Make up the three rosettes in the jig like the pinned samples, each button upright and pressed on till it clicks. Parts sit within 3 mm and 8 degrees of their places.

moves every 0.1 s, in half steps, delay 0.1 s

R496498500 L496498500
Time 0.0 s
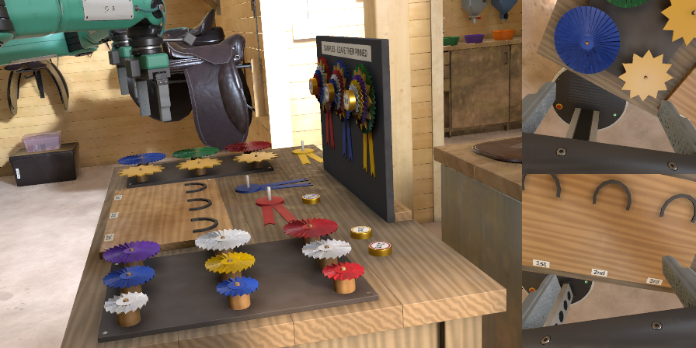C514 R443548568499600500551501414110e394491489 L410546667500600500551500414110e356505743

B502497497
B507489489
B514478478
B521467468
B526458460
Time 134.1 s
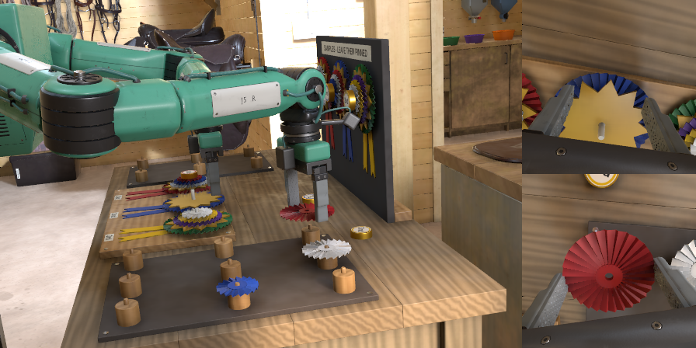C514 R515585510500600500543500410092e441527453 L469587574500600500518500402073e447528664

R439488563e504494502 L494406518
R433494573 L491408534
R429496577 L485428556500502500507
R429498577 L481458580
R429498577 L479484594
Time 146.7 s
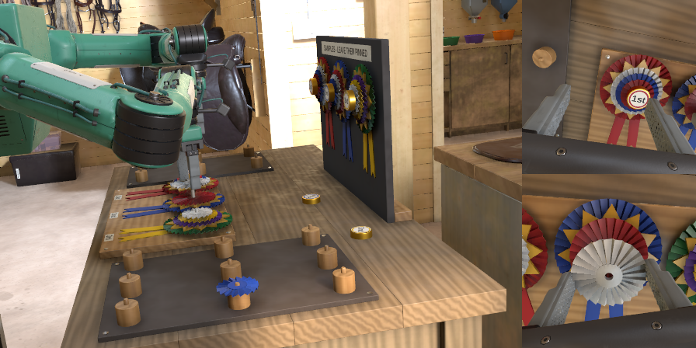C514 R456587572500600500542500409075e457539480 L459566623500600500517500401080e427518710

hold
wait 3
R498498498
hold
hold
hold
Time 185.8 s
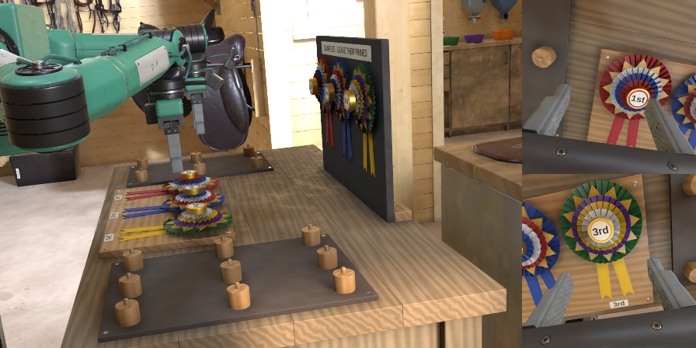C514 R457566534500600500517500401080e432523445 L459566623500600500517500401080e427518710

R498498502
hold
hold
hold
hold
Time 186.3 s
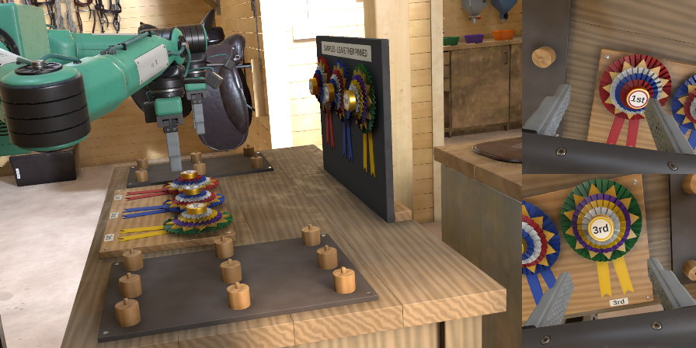C514 R457566534500600500517500401080e433523445 L459566623500600500517500401080e427518710

hold
hold
hold
hold
hold
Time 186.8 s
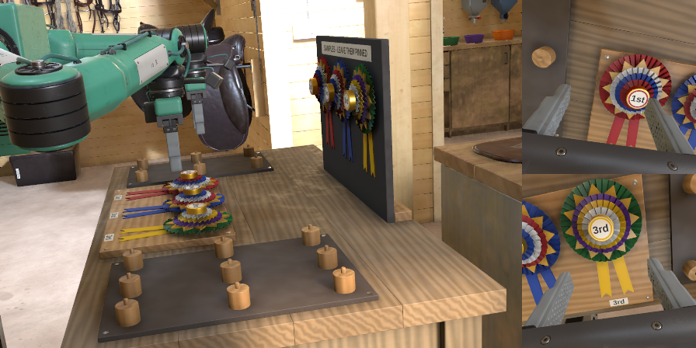C514 R457566534500600500517500401080e433523445 L459566623500600500517500401080e427518710

done
